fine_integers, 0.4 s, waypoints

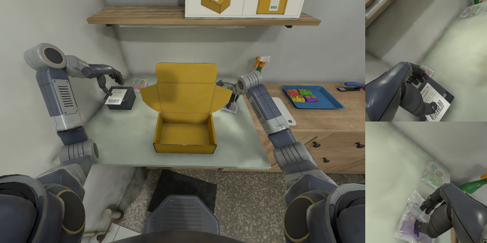R 614 -236 17, 1 0 -100, 100 -9 1, 24, tips 15 14 124, 22 52 126, 4 53 126, -13 48 122, -28 49 109. L 547 316 149, 13 -6 -99, -90 42 -14, 57, tips 15 -11 124, 21 -83 125, 4 -83 125, -12 -84 122, -28 -86 109. Base. Camera 73 2 511, 62 1 -78, 2 -100 0
61371,-23630,1690,23150,21136,41,2386,1549,1402,12429,2163,5243,12613,358,5333,12575,-1287,4752,12160,-2776,4888,10923,54726,31605,14923,-16420,25793,-1870,5695,1454,-1097,12402,2110,-8276,12519,419,-8309,12524,-1245,-8377,12150,-2792,-8603,10921,0,0,0

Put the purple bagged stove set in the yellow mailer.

61211,-23701,1274,23182,21171,-62,0,1857,5867,11084,1863,3133,11614,523,3994,11990,-1274,4678,12138,-2770,4840,10918,54760,31584,14921,-16441,25842,-1915,5727,1428,-1073,12409,2118,-8298,12519,418,-8293,12521,-1249,-8388,12167,-2708,-8625,10919,-11,-12,-3
